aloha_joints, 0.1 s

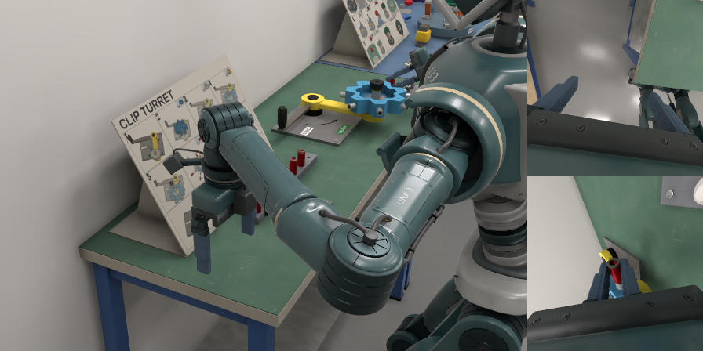R joints 70 98 -103 79 3 39 -7, 429 -579 91, 81 35 -47, -49 -4 -87, 18. L joints 111 98 -99 125 -85 101 -152, 301 417 181, 1 0 -100, 0 -100 0, 110. Torso joints 414. Base. Camera -196 1113 798, 46 -74 -50, -85 -53 1
[1.945, 1.704, -1.733, 2.183, -1.492, 1.762, -2.651, 1.00, 1.221, 1.707, -1.791, 1.386, 0.044, 0.676, -0.116, 0.16, 0.414, 0.000, 0.000, 0.000]

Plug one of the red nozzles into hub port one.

[1.945, 1.706, -1.732, 2.182, -1.492, 1.762, -2.653, 1.00, 1.217, 1.710, -1.788, 1.408, 0.035, 0.677, -0.111, 0.00, 0.414, 0.000, 0.000, 0.000]
